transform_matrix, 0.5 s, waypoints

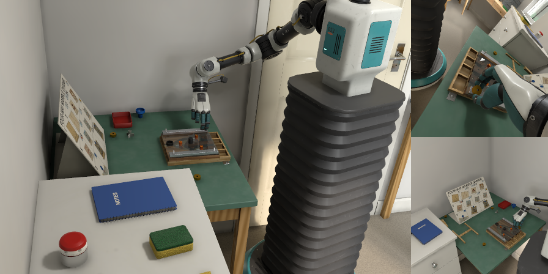R 322 -391 64, 0 0 -100, 36 93 0, 20, tips 14 29 124, 24 65 125, 6 64 125, -10 41 66, -21 39 59. Base. Camera 1177 1113 978, -44 -76 -49, -88 47 6
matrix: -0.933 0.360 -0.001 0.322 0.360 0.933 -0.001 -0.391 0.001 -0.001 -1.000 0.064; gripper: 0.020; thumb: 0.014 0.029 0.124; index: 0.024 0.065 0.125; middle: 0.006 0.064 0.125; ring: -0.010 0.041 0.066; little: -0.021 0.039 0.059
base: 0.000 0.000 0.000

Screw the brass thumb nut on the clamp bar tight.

matrix: -0.407 0.913 0.004 0.321 0.913 0.407 -0.001 -0.391 -0.003 0.003 -1.000 0.064; gripper: 0.001; thumb: 0.019 0.061 0.111; index: 0.021 0.047 0.119; middle: 0.005 0.049 0.117; ring: -0.010 0.040 0.060; little: -0.020 0.040 0.054
